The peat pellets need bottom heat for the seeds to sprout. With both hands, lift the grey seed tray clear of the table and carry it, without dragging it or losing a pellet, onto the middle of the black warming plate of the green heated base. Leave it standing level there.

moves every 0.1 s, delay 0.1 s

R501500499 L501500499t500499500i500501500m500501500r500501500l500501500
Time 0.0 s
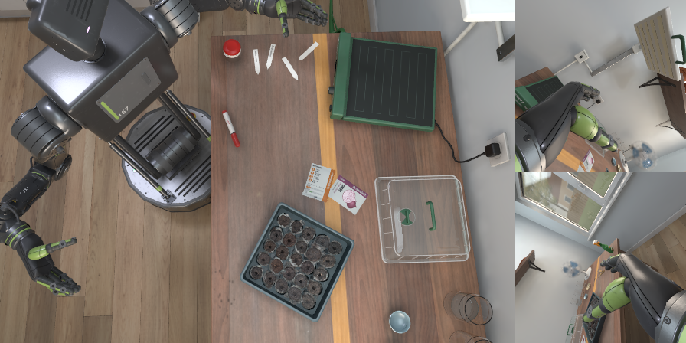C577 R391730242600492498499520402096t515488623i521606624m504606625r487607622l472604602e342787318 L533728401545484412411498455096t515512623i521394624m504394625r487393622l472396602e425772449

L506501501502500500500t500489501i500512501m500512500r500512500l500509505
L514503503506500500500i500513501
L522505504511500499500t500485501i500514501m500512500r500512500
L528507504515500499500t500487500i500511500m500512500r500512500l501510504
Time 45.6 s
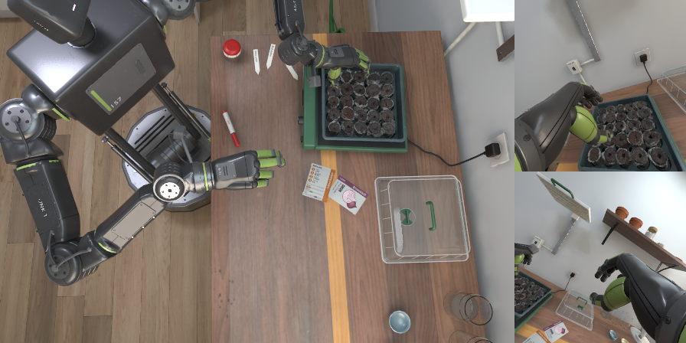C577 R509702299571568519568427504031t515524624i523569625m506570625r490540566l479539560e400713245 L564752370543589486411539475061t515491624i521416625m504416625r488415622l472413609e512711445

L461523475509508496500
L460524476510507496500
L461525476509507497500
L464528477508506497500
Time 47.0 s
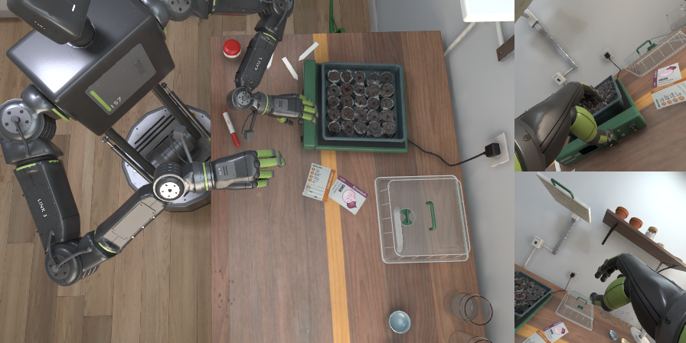C577 R509702299571568519568427504031t515524624i523569625m506570625r490540566l479539560e400713246 L535778351550587498413550502061t515491624i521416625m504416625r488415622l472413609e513736425

L498498499
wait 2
L499499500
hold
L501504500
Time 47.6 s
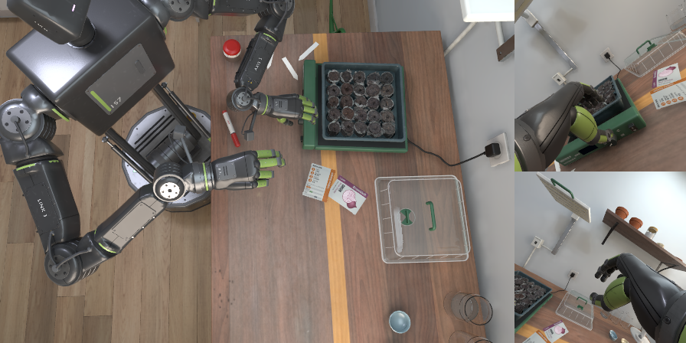C577 R509702299571568519568427504031t515524624i523569625m506570625r490540566l479539560e400713246 L535778351550587498413550502061t515491624i521416625m504416625r488415622l472413609e513736424

L504513501e500500499
L506519502
L507520502
L507521501
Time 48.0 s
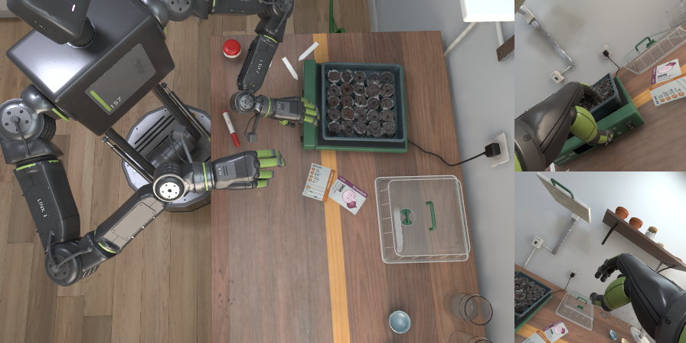C577 R509702299571568519568427504031t515524624i523569625m506570625r490540566l479539560e400713246 L538786351550587499413550502061t515491624i521416625m504416625r488415622l472413609e512737424

L507520501
L507520501
L507521500
L506518500
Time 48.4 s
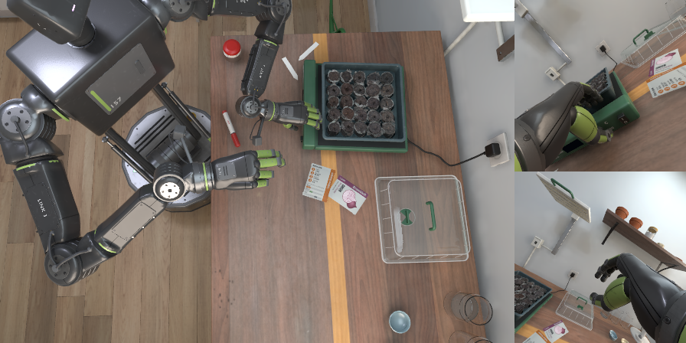C577 R509702299571568519568427504031t515524624i523569625m506570625r490540566l479539560e400713246 L541795352550587498413550503060t515491624i521416625m504417625r488415622l472413609e510740424

L505513500
L503508500e501501496
L501503500m499498500
Lm500497500
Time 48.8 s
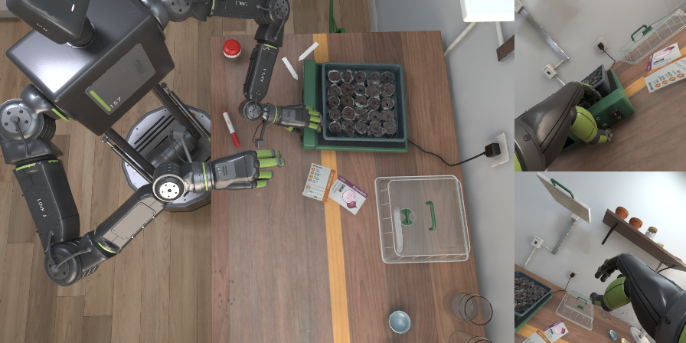C577 R508702299571568519568427504031t515524624i523569625m506570625r490540566l479539560e400713246 L542799352550587498413550502059t514490624i521416625m504417625r488415622l472413609e510741423

Lt501501501
Lt501501501
Lt501494500i500506500m500504500r500505500l500504500
Lt501495500m500505500
Lr500505500l500504500
Lt500496500i500505500m500505500r500505500l500504500
